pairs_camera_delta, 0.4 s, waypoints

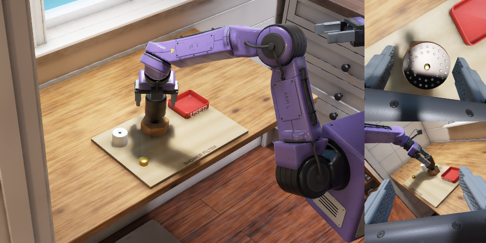R 402 -248 1707, -99 13 -8, -12 -37 92, 94. L -75 -59 1709, -7 48 88, 100 1 7, 86. Base. Camera 1095, 5 -80 -60

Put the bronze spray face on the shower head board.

R: position x=+0 y=+0 z=+0 | L: position x=+0 y=+0 z=+0 grip=-34 | base forward=+0 left=+0 turn_left=+0.0
